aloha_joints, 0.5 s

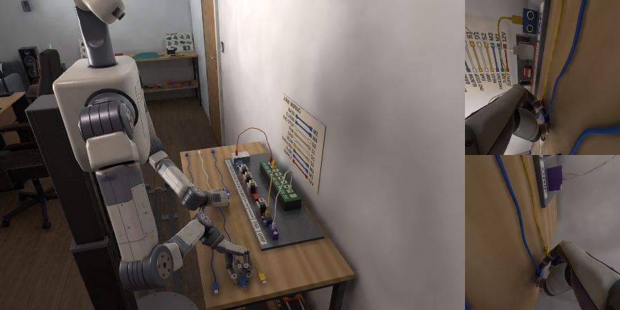R joints 6 30 -66 94 -36 -89 56, 366 -246 12, 3 -70 -71, 100 2 3, 7, tips 13 31 125, 15 62 126, 6 43 74, -10 40 66, -21 39 60. L joints 5 17 -64 88 -43 -92 51, 364 163 12, 5 71 -70, -100 3 -3, 7, tips 13 -31 124, 15 -62 126, 6 -44 74, -10 -40 66, -21 -39 59. Torso joints 886. Base. Camera 215 -915 850, 17 86 -48, 98 -22 -4
[0.079, 0.292, -1.122, 1.537, -0.758, -1.607, 0.897, 0.07, 0.013, -0.031, 0.124, 0.015, -0.062, 0.126, 0.006, -0.044, 0.074, -0.010, -0.040, 0.066, -0.021, -0.039, 0.059, 0.110, 0.520, -1.157, 1.646, -0.626, -1.562, 0.982, 0.07, 0.013, 0.031, 0.125, 0.015, 0.062, 0.126, 0.006, 0.043, 0.074, -0.010, 0.040, 0.066, -0.021, 0.039, 0.060, 0.886, 0.000, 0.000, 0.000]

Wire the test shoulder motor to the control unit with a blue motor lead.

[0.079, 0.293, -1.122, 1.537, -0.759, -1.605, 0.898, 0.00, 0.017, -0.049, 0.119, 0.018, -0.043, 0.119, 0.006, -0.044, 0.071, -0.010, -0.040, 0.063, -0.021, -0.039, 0.056, 0.110, 0.521, -1.156, 1.644, -0.625, -1.560, 0.983, 0.00, 0.017, 0.054, 0.116, 0.019, 0.039, 0.116, 0.006, 0.043, 0.071, -0.010, 0.040, 0.063, -0.021, 0.039, 0.058, 0.886, 0.000, 0.000, 0.000]
